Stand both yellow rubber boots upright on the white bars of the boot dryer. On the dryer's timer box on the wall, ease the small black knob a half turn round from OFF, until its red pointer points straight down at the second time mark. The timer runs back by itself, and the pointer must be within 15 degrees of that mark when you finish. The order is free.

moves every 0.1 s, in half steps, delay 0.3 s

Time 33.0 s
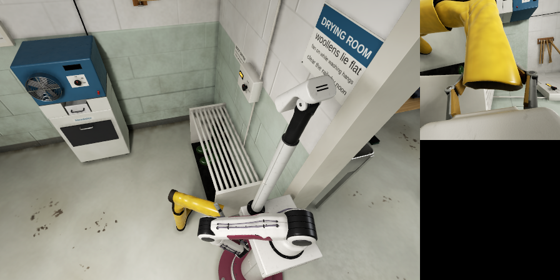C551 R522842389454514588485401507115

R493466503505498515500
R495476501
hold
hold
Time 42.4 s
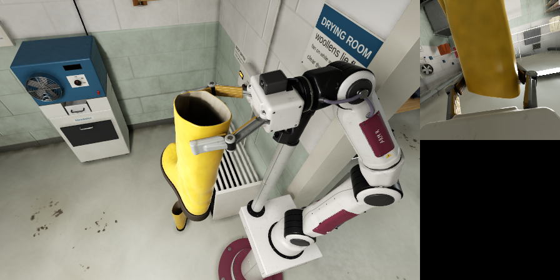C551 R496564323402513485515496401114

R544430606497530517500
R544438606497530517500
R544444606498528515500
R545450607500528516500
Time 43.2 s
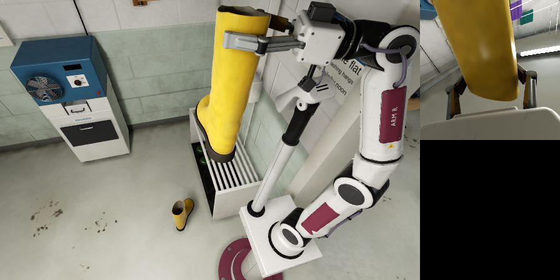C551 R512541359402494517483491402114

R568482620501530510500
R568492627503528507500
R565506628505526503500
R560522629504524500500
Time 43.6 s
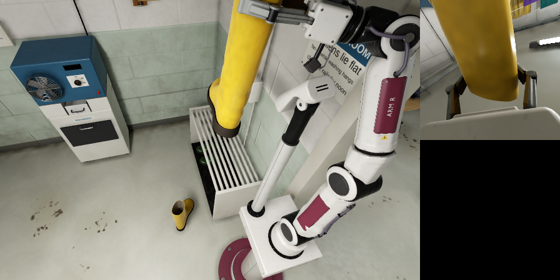C551 R523537377407488534468489406114

R550542614504520498500
R538560595500516496500
R527572575
R517584557498506496500
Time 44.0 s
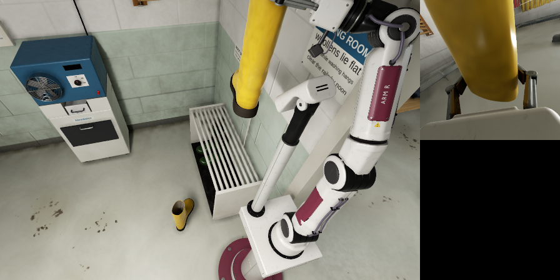C551 R534538399413485547454491412113

R510594546496504495500
R507602535496502495500
R504612528495500497500
R502620520495496497500
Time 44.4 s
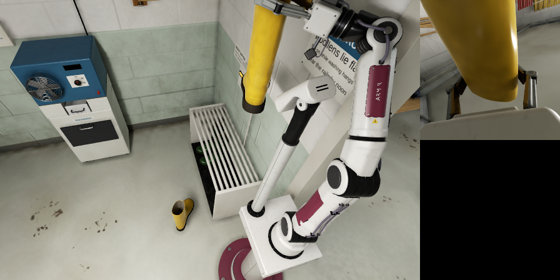C551 R538551413415487551449492414113

R499630513494494499500
R495636509494492499500
R494640506494492499500
R493642503492492498500
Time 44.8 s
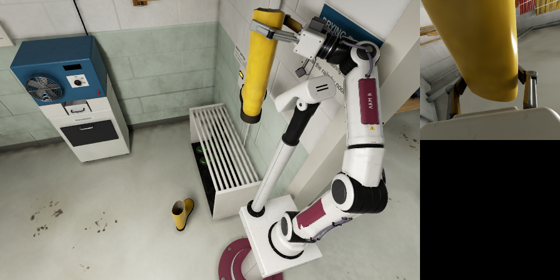C551 R539571417415488551450490414113

R493642500491492499500
R492640498493492500500
R494640499493492500500
R493640500494492499500
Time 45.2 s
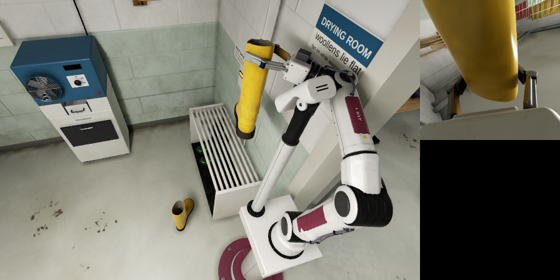C551 R538595419413489548454487412113

R492640502492492498500
R492640502491492499500
R491640504491492499500
R491640506493492500500
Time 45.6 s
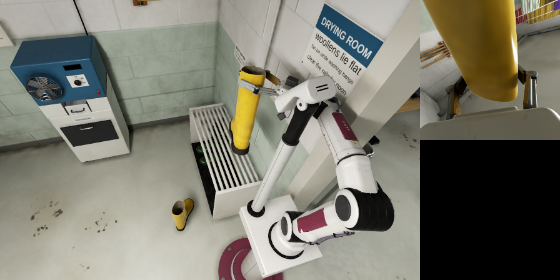C551 R537620418411490544458484411113

R491640511494494499500
R492640514494494499500
R492640516492494498500
R491640523
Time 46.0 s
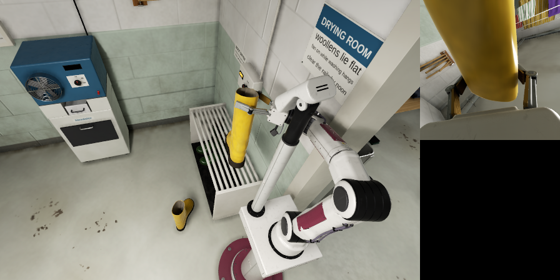C551 R536644419409491540462481410113

R491638527492496498500
R491636534
R491632541493500496500
R491630550
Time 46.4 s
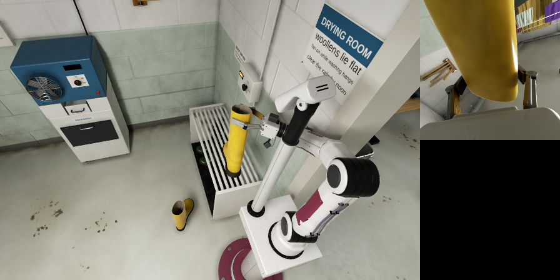C551 R534669423408492538464479409113

R490626559494504494500
R489622568497506493500
R488616577498508492500
R488612586498510492500
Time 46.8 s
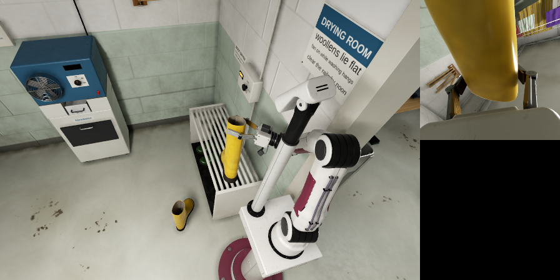C551 R533692430408494538464478409113

R488606593498512492500
R487600599499514490500
R486594604499514490500
R486588608500516488500
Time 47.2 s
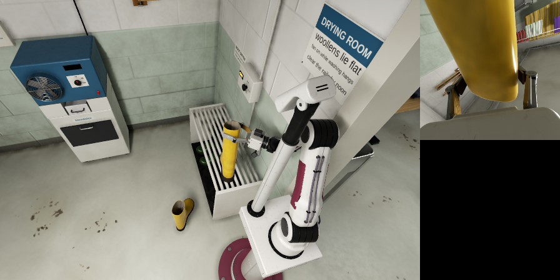C551 R530713444409497542459480411113

R486582613500518488500
R486574613502518489500
R486566608502518489500
R489560603502518489500
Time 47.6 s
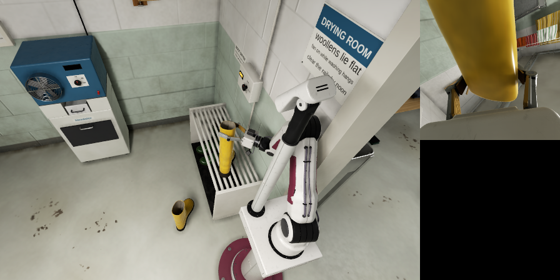C551 R528730462413501549451483414113

R490550594502518489500
R490544585501516491500
R491536576501514491490
R492530568500512493500
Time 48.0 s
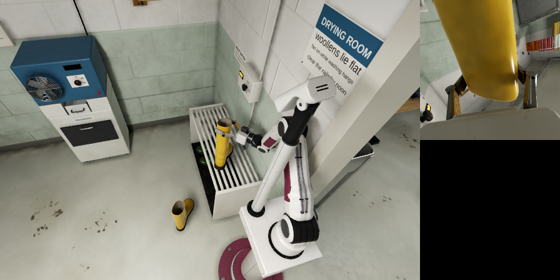C551 R526742481419506558442488420113

R494522557500512493500
R496516545500510493500
R497508528
hold
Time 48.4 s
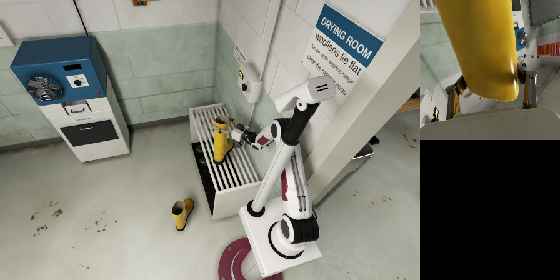C551 R524750494424509564435491424113

hold
hold
R500494500500500496500
hold
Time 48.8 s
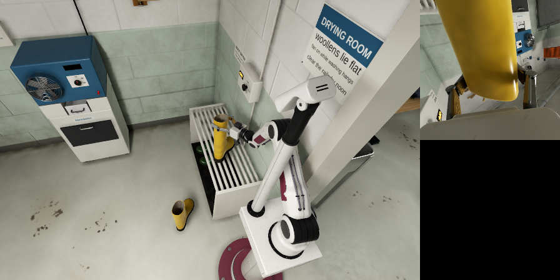C551 R523752498426511567433493427112

hold
hold
R502498501
R501506510504504498500
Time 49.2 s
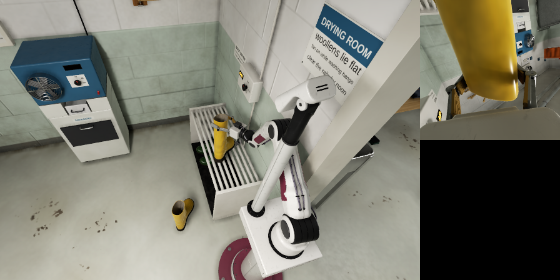C551 R523752498426512567432493427112

R499514521507508497500
R498524531511512497500
R497532536513514498500
R497538543515516498500
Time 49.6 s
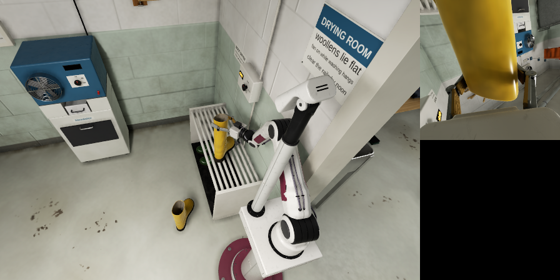C551 R523752499427511568432494427112

R496544545515518498500
R497546543515520498500
R498546538514520499500
R500546535511516497500
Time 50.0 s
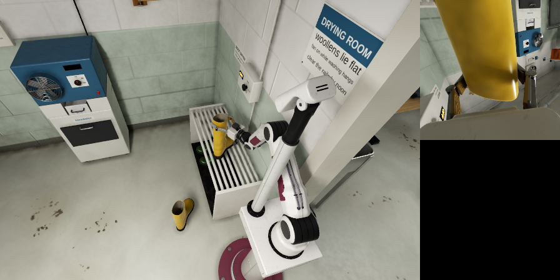C551 R523758506433505574426501433112

R499544529508510498500
R499544525
R499542521
R499538513
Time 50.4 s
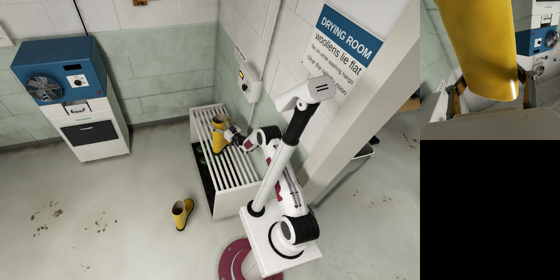C551 R522767513441499581419506441112

R499534509
R500530504
R501524503
R500518500
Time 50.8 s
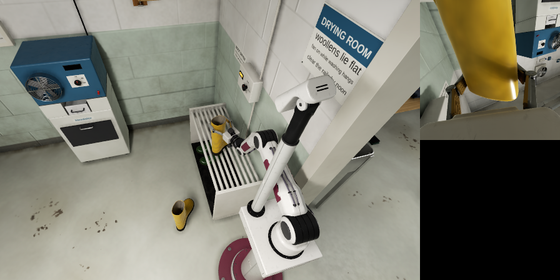C551 R522774516442498581419506442112

hold
hold
hold
R502508497
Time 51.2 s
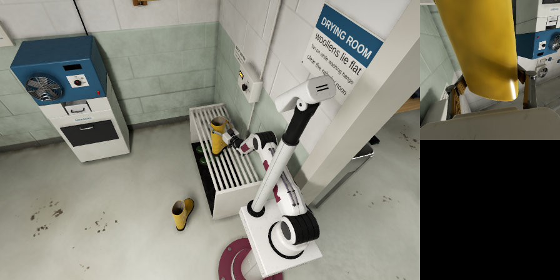C551 R522776517442498582418506442112

R502504497499500497532
hold
hold
hold
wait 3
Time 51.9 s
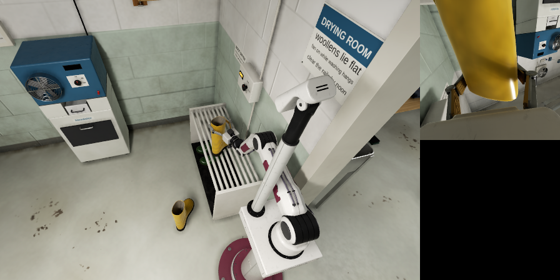C551 R522777517442498582418506442132

hold
R509484485
R520468470
R532450454
R536438445502500501500
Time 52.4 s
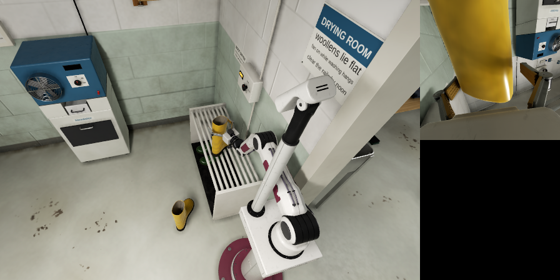C551 R522777517442498582418507443144

R527420437505494499500
R510406436511486497500
R480400448518476494500
R452404464524468491500
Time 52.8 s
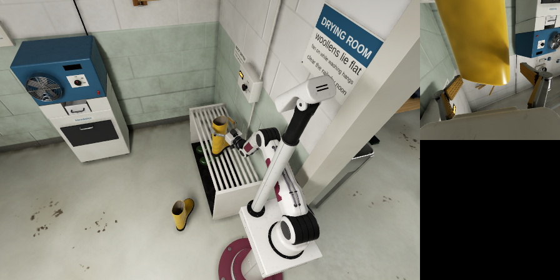C551 R527768509442498582418507442144

R432412478528462489500
R428418484529462487500
R430422488530464485500
R432422489533464485500
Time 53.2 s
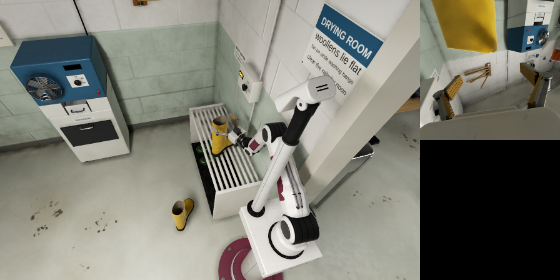C551 R523752500431493572428517433144

R436424490534466483500
R439426489534468483500
R444426487535470481500
R450424486535472481500
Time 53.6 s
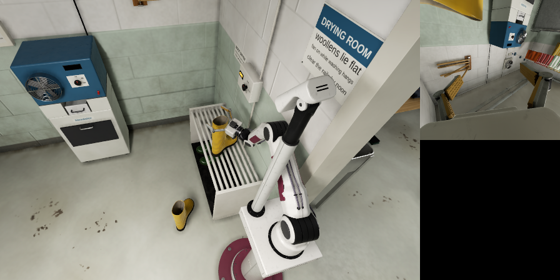C551 R511738498417488554445535424144

R455420485537474481500
R461418483537476481500
R466416482537478481500
R472412481538478479500
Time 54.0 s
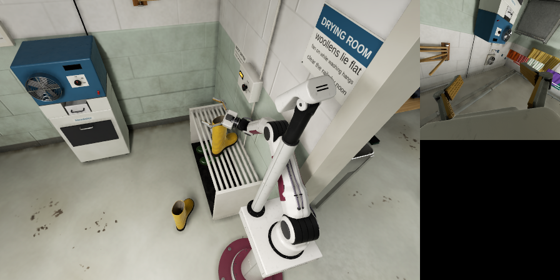C551 R502725496407488536464556426144

R477406479540480480500
R483404478540482480500
R489398475540484480500
R496394472541486478500
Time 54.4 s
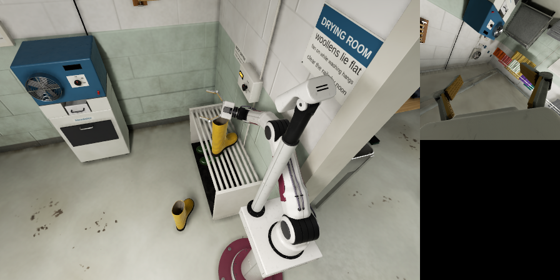C551 R496710493402494521482576437144

R502386469541488478500
R506382466543488479500
R510378464543490479500
R515376460543492479500
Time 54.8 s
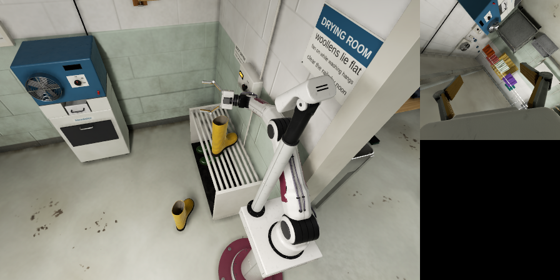C551 R494693488401502511497590457144

R520372456543494479500
R524372452542494481500
R528372449540496480500
R530374446539498482500
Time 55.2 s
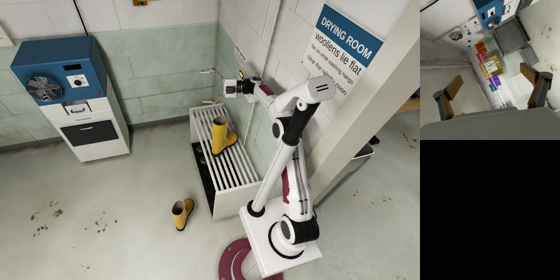C551 R496672482401513507511598481144

R534374444539500482500
R536378440538500483500
R538380437537500485500
R540384433537502485500
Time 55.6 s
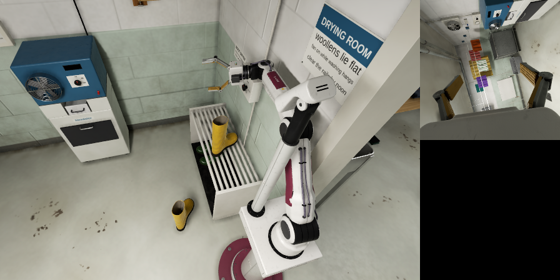C551 R501650473403522509523597506144

R542386430534502486500
R542388427534504486500
R543390425533504487500
R544392419533504487500
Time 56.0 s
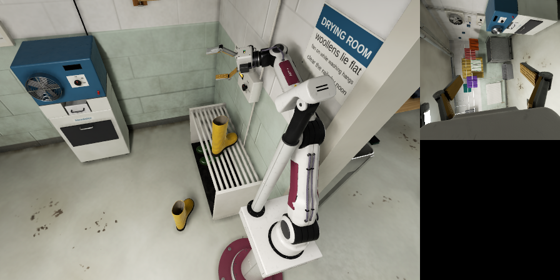C551 R508629462406529516532591527144

R545396417532506489500
R544398412532506489500
R545400410531506491500
R544404408531506491500
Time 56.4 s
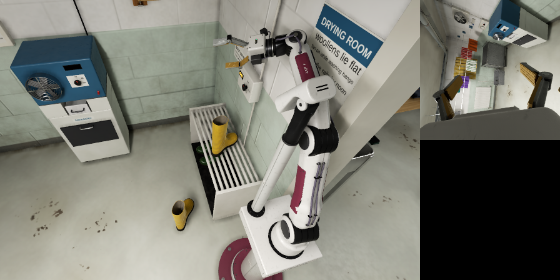C551 R515610449409532525540581543144

R543406405531506491500
R541410401530504493500
R539412397530504493500
R538414394531502495500
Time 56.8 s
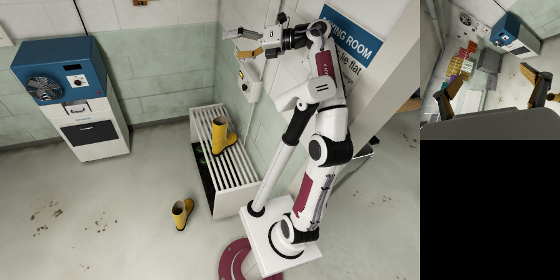C551 R523593433412532534546569556144

R533414391533500496500
R528418388533498496500
R518420385532494498500
R510424382533488499500
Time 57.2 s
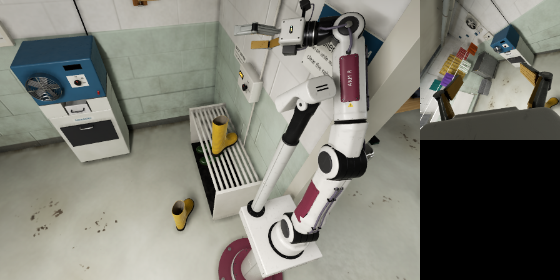C551 R530578416414528542550555566144

R491434383532478501500
R473444383531468500500
R451464388526462499500
R438482390521458496500
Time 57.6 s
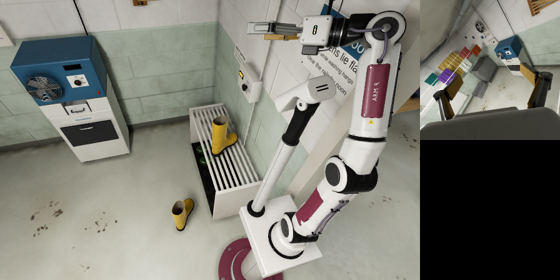C551 R533564396412521543548540578144

R431502390516458493500
R432518391511460490500
R439528393507466488500
R448534396507470485500
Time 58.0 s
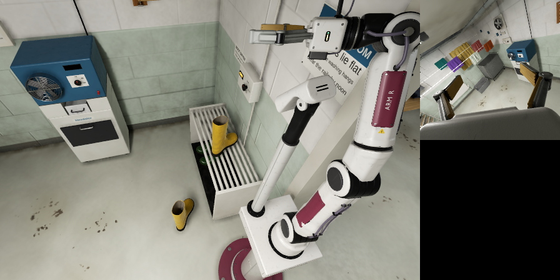C551 R525558376405516526530527592144

R456538403508474484500
R464542408508476484500
R467544412508478484500
R469546416509478485500
